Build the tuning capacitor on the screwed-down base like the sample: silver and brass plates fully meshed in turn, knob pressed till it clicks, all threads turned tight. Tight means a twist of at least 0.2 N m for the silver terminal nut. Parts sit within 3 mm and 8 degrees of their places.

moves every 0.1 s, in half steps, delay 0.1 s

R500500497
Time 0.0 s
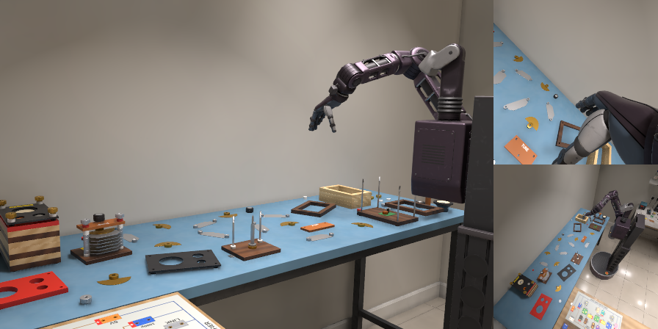C509 R562526637500600500434500575081t513490603i518589604m503590605r489590602l476588586e641470644

R499494498
R499480498e500482500
R500466497e500464500
R500462497e500458500
R500472497e500470500
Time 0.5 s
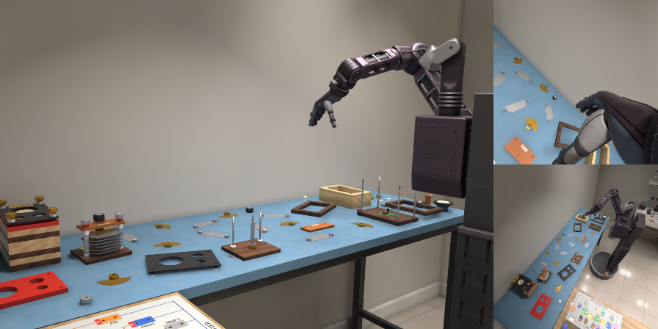C509 R562520637500600500434500575081t513490603i518589604m503590605r489590602l476588586e641464644

Re500486500
hold
hold
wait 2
Rm500499500
Ri498500500m500484499r500491501l500498501
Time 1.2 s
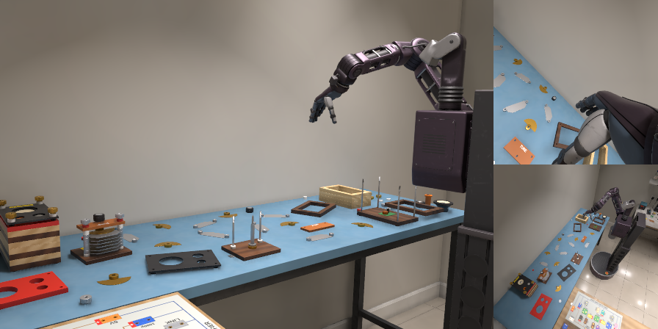C509 R562519637500600500434500575081t513490603i518589604m503589605r489590602l476588586e641463644

Ri496500500m500463488r500464495l502480506
Ri496500500m501452468r502446473l505455497
Ri497500500m502463463r502456456l506448474
Rm502483472r502478462l504466460
hold
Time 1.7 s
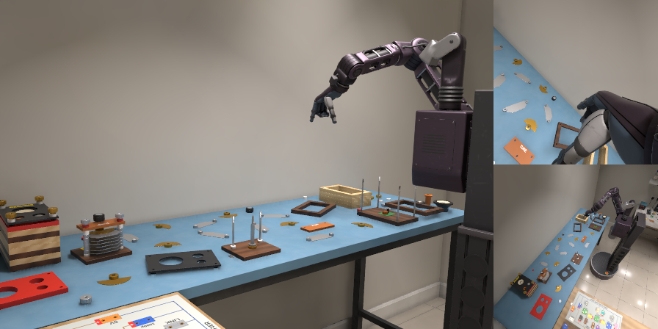C509 R562519637500600500434500575061t513490603i513589604m505537569r491534564l482532566e641463644

Rm500499494l500499487
Rm500500496r500500496l500500496
Rr500501496l500500498 B501505504
Rr500500498 B504517514
Rr500501499 B508532526
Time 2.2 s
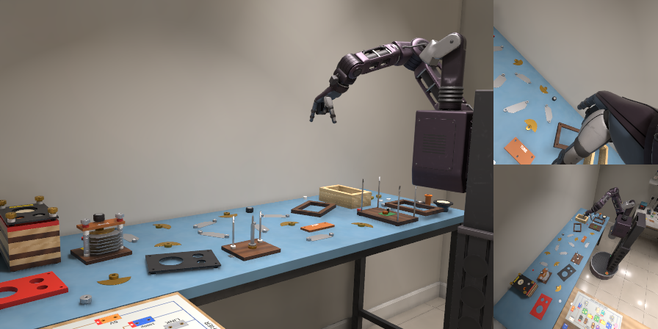C509 R560518635499600500433500574061t513489603i513589604m505537563r491533556l482532551e637463642

B511545536
B512551540
B512550539
B510543534
B507528523
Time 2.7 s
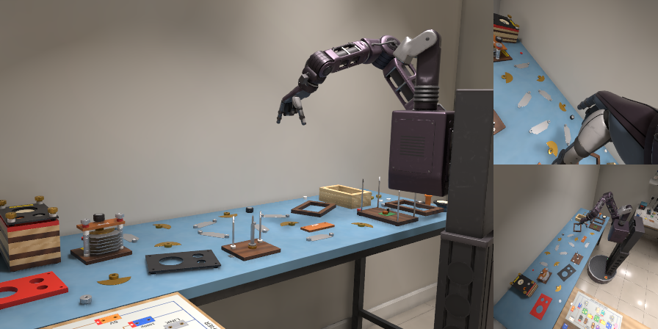C509 R528519608500600500423500564061t513489603i513589604m505537563r491534556l482533551e605463627

B503512510
hold
hold
hold
hold
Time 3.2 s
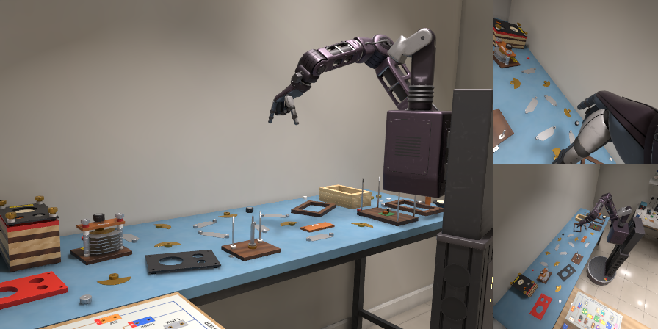C509 R526519606500600500422500563061t513489603i513589604m505537563r491534556l482533551e602463625

hold
hold
hold
hold
hold
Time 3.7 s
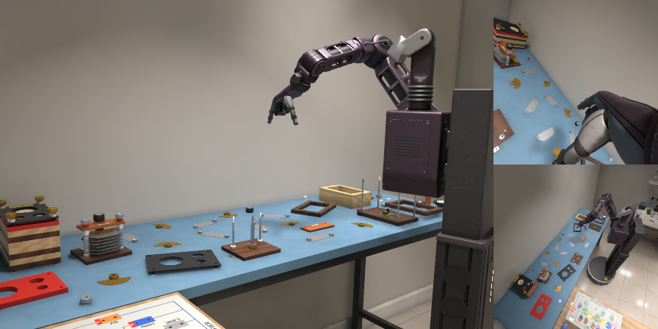C509 R525519605500600500422500563061t513489603i513589604m505537563r491534556l482533551e602463625

hold
R488524500498498501500t500508501i499492501
R476550503496494505500t500512497i500489497
R460582507493492509500t500512495i500487493
R449604509492490510500t500512488i500488486
R443614510490488511500t500511489i500490490e439572538
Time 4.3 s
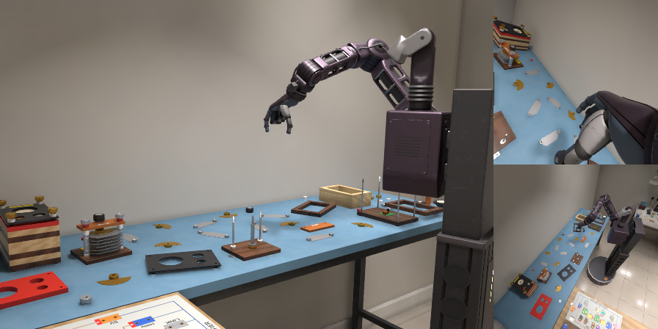C509 R521528606497600497420499560043t513501602i513577602m505537563r491534556l482533551e597467627

R442616508490488511500t501511492i501490494e436596554
R443616510490488511500t501511496i501491498e441608553
R442618511490488511500t500505499i500498499e447616545
R442620511489488509500t501513496i502487495m500500498r500500498l501500498e455624538
R443618510487490510500t500501499i500498500m500500499r500500499l500500499e464628530
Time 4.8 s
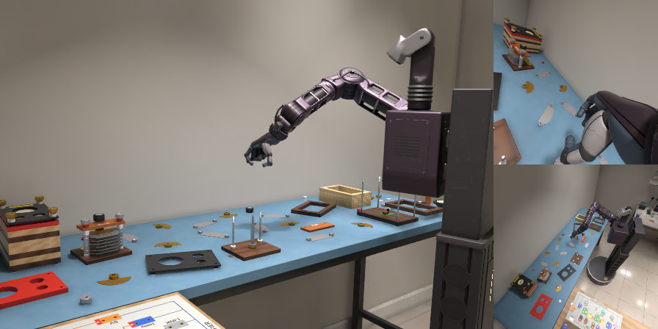C509 R504562609489598486414498550020t514517591i514562591m505537563r491534556l482533551e579498641

R444616512488490512500t500499500m500500501e470620515
R443618513490488511500t500498501i500499501m500500501e473620502
R444614512490488511500t500499501i500502501r500500501e478624494
R447610513489490509500
R459592510492492507500
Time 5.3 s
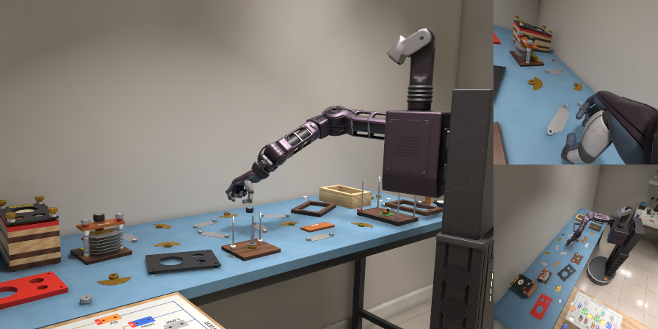C509 R489592611484595474409496541016t514519590i514558591m505537562r492534555l482533550e573529640

R475566505496496505500e494572478
R489534502e501546490
R498512501499500503500e504520500
R500500500e504506502
hold
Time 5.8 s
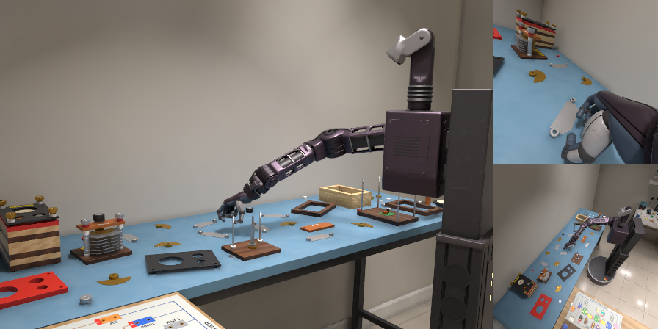C509 R484604613482594470408495539017t514519591i514560591m505537562r492534556l482533550e573539638

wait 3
R501498497
hold
hold
R497512483
R494526471e497536479
R494534466e499550475
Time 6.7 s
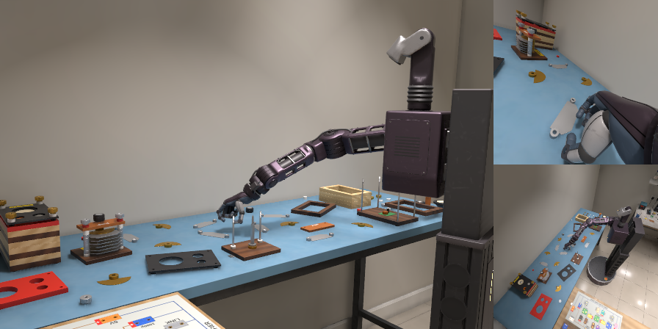C509 R484606611482594470408495539017t514519591i514560591m505537562r492534556l482533550e572542635

R495536473e498548473
R496532481e500538477
R499526491e503528485
R501514497e502516492
R502504499
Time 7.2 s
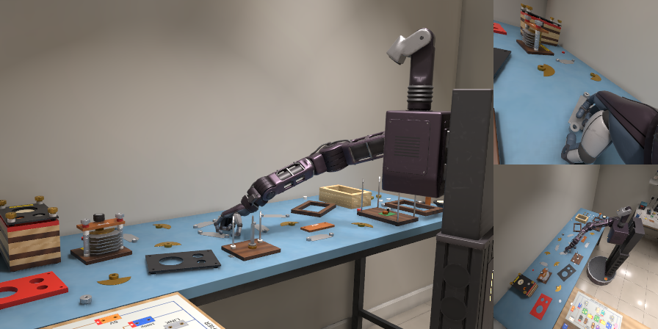C509 R482614606482594470408495539017t514519591i514560591m505537562r492534556l482533550e572551631

hold
hold
Rt500505500i500495500
R500500500
Ri500495500
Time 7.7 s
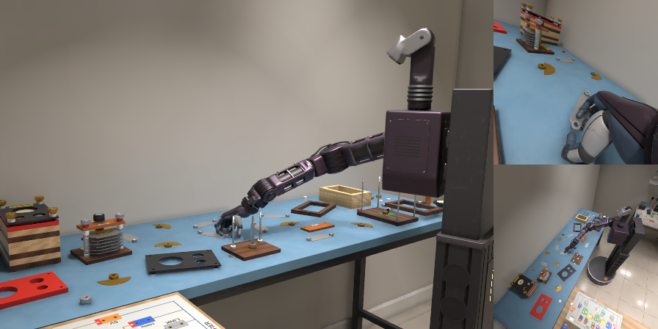C509 R482614606482594470408495539012t514522591i514557592m505537562r492534556l482533550e572551631

R501500497t501502500i501495500
Ri501495500
Rt501501500i501495500
Rt500502500i500495500
Rt500503500i500499500
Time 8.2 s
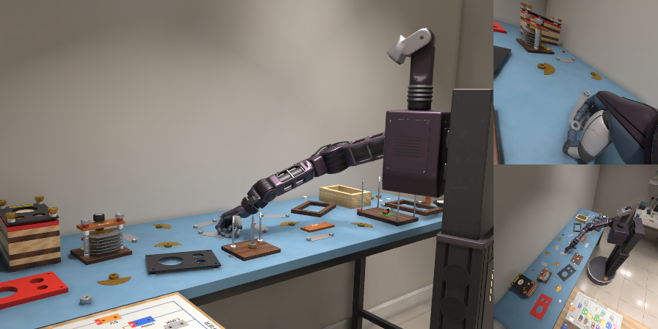C509 R482614606482594470408495539007t515524591i515551592m505537562r492534556l482533550e572551630

Rt500501499i500498499
Rt500504498i501496498m500500498r500500498l501501499
Rt500506497i501493496m500500497l501501498
Ri501494497r500500497
Ri501493497m500500498l501499499
hold
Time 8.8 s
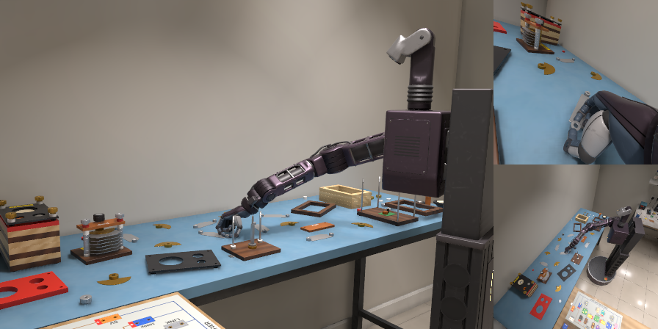C509 R482614606482594470408495539005t515525590i515550592m505537559r492534553l483533548e572551630

hold
Rl501499500
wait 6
R502488499e506508506
R502472496e510508513
R510456489500490500500e515500526
R518442480500476500500e514486536
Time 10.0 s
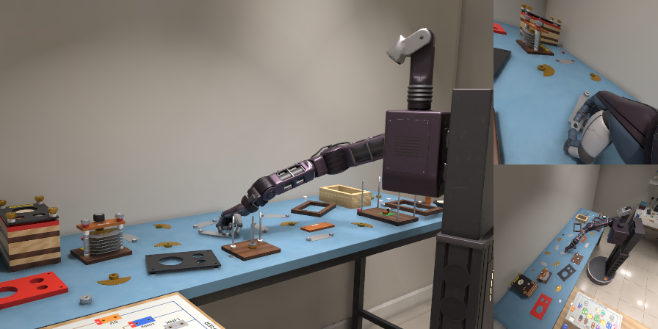C509 R483611606482594470408495538005t515525590i515550592m505537559r492534552l483532548e574552633

R535430468500458500500
R548420456500442500500
R557416448500430500500
R561414446500426500500
R560422448500428500500
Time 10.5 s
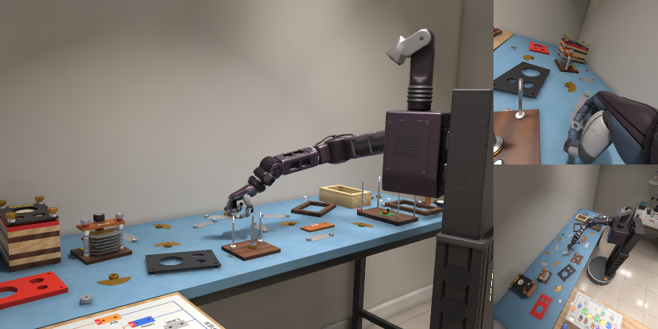C509 R494592596497594466400495493005t515525590i515550592m505537559r492534552l483532548e578541644

R559436454499432498500
R551462461497440499500
R540490470497452499500
R526510478499468498500
R514518487500484500500
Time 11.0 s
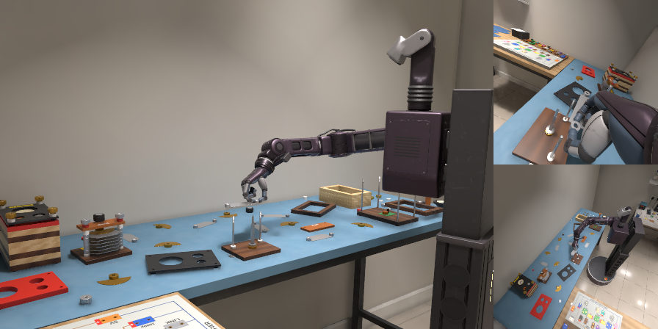C509 R507581586515594469417494444005t514525590i515550592m505537559r492534552l483532548e578542645

R506514494500494500500
R503506498
hold
R501500497
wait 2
R503506501501500502500
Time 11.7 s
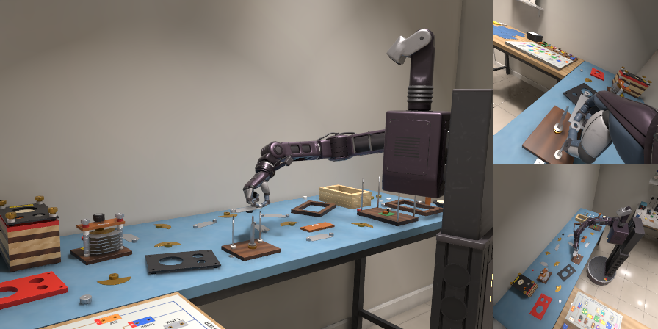C509 R509584586516594469420494440005t515525590i515550592m505537559r492534552l483532548e578543644

R505510501502502503500
R504514500502502503500
R502514499
R501518497
R501518497
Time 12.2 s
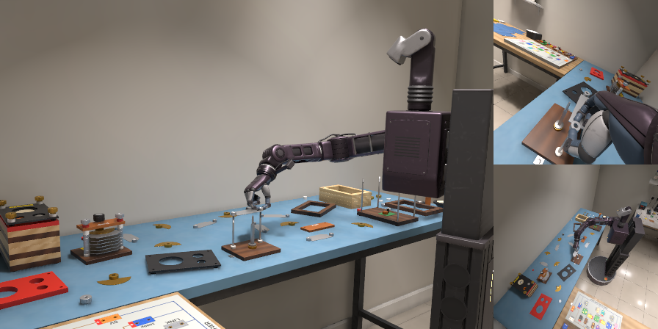C509 R509587586514594470420494441005t515525590i515550592m505537559r492534552l483532548e579545645

R501512497
hold
hold
hold
R501518497e498502497
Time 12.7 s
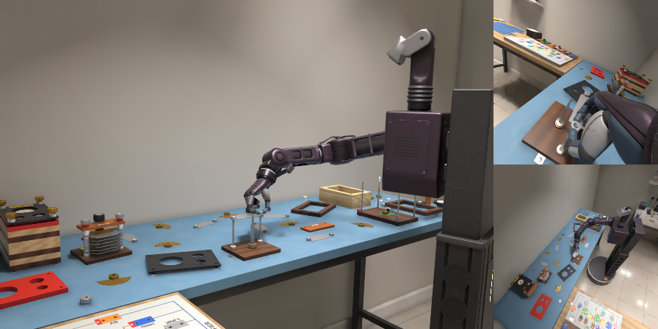C509 R509589586514594470420494441005t515525590i515550592m505537559r492534552l483532548e579546644

R502538499
R502550499
R501554497
R501558497
R501556497
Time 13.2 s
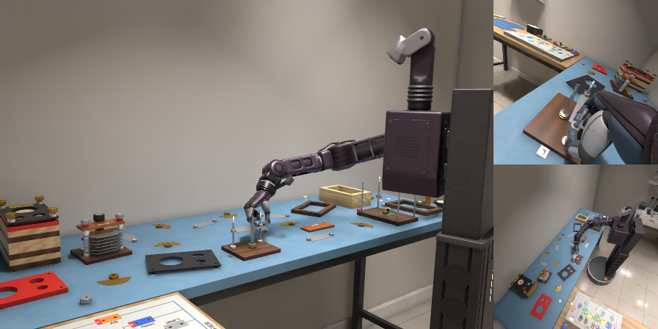C509 R509600586514594470420494441005t514525590i515550592m505537559r492534552l483532548e580551642

R502546499
R502532499
R501516497
hold
hold
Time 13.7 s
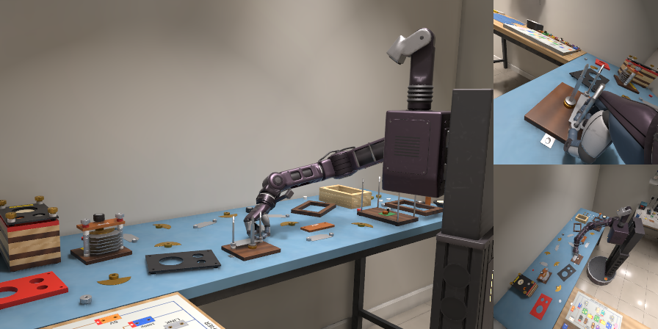C509 R509609586514594470420494441005t514525590i515550592m505537559r492534552l483532548e580558639

hold
R500500500t500503499i501496499
Rt501500500i500499500
R501500497t500498500i500502500
R501500497t499495500i499504500
R501498497t499492500i499510499m500500501r500500501l500500501
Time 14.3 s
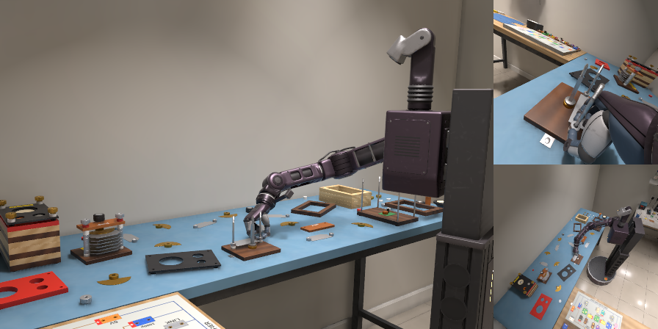C509 R509609586514594470420494441007t515524591i515551592m505537559r492534552l483532548e580558639

R502494499i499511499m500500502r500500502
R502478499t500499500i499507499m500500503
R499456498i500502500
R499428498i500499501r500500501l500501501e493454520
R501408497r500500501e494442525
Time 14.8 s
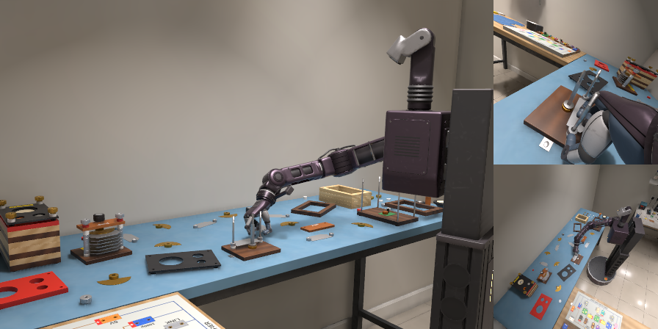C509 R509603586514594470420493441017t514519591i514561591m505537562r492534554l483532549e580552642

R502400499i500499500e495440524
R501402497e494442517
R501422497e494456510
R501444497
R502472499
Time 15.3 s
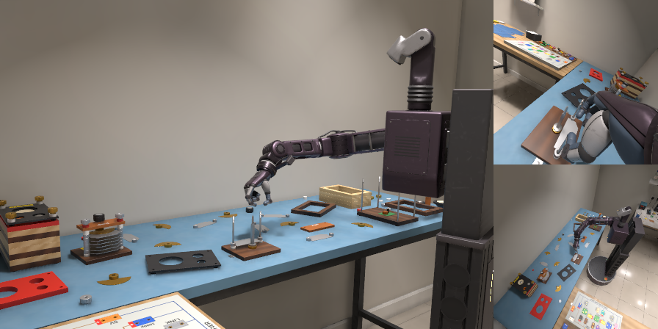C509 R509580586514594470420494441016t514520590i514560591m505537562r492534555l482533550e579539646

R501490497
hold
hold
hold
Rt500498503i500503505m500500504
Rt500490511i501512512m499504520
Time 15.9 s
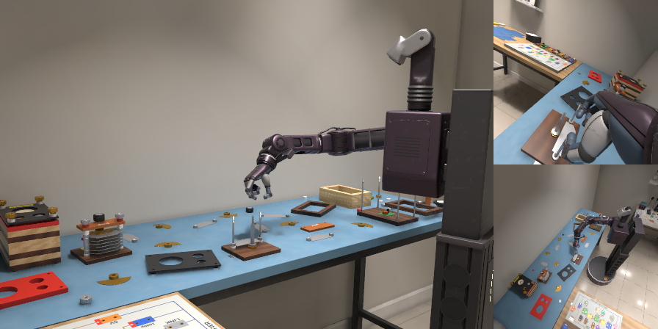C509 R509578586514594470420494441016t514519591i514560593m505536563r492534555l482533550e579539646

Rt500479514i501523513m499521536
Rt501475510i503525507m499541537
Rt499479503i505514502m500543525
Ri505507499m502533508
Rm501519501
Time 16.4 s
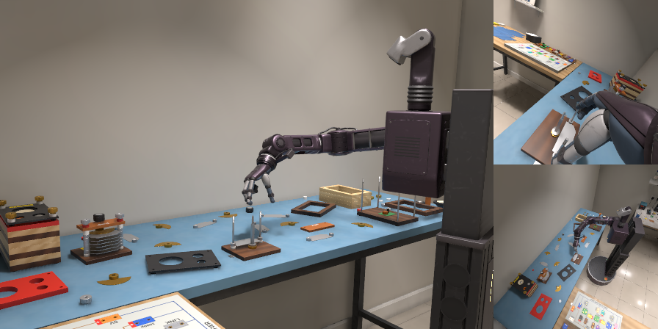C509 R509578586514594470420494441080t514491604i519587605m505580606r492534555l482533550e579539646

hold
R502500503t499505501i500495501m500494500
R504502523504498502500t499516501i500488501m500489500
R510506549506496503500i500487501m500489500
R517514580510496506500t500512500i500489500m500489500
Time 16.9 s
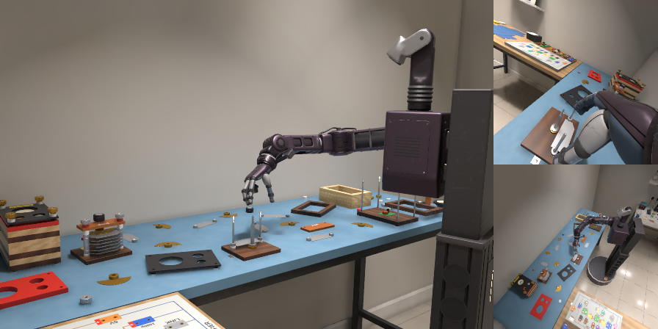C509 R510578591514595473420494440063t512503605i520578606m505579606r492534555l482533550e581539648

R524524604513496506500t500510500i500490500m500489500
R532532614516494507500t500506500i500490500m500488500e552506546
R538534612516492507500t500506500i500492500m500495500e556506544
R546536610516494507500t500504500m500496500e562512542
R552538609516494507500t501513498i500495499m500493498e568512541
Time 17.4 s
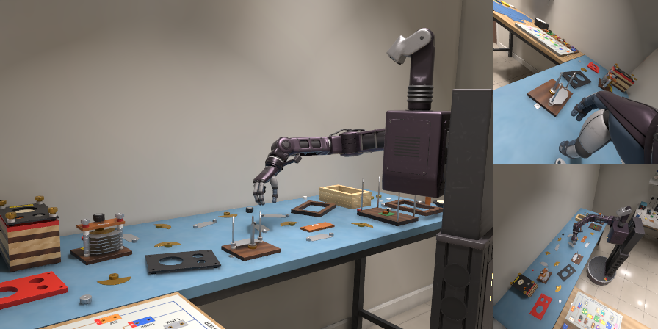C509 R518587621508599485424497435040t512513605i520565606m505566606r492534555l482533550e595542660

R557538606517494509500t500502500i500499500m500498500e572508539
R560536599515492510500
R560534586514494508500
R552532569512496505500m500501500
R538530545509496504500
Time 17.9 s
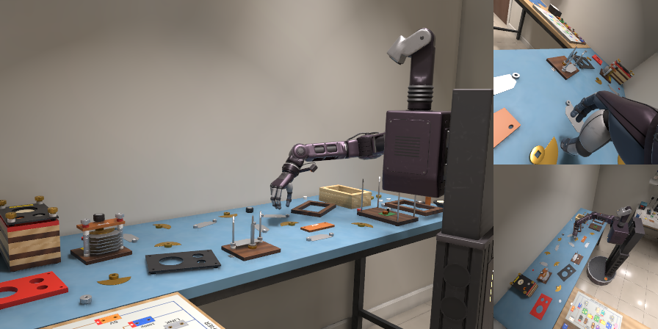C509 R533596646501600498428500431036t512515605i520564606m505564606r492534555l482533550e613545668

R521526525
R510516508
hold
hold
R499498498
hold
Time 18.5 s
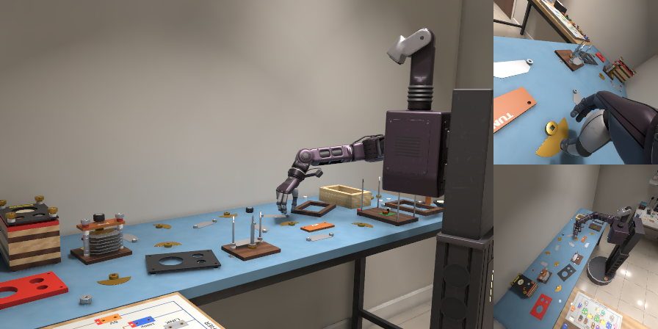C509 R536600650500600500428500430037t512515605i520564606m505564605r492534555l482533550e616547669

R501500497
R507514489
R515530482
R515536482
R512536486
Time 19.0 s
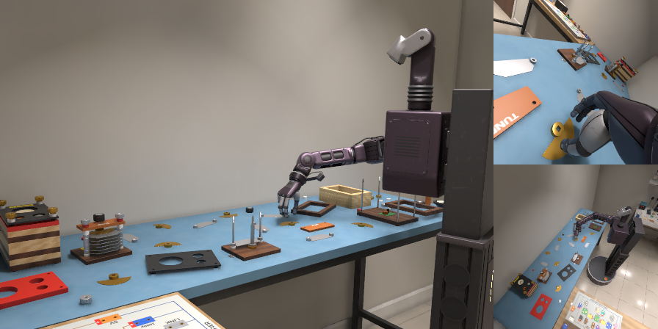C509 R538605647500600500428500430037t512515605i520564606m505564605r492534555l482533550e618549668

R507532491
R503526494e501506497
R500514496
hold
hold
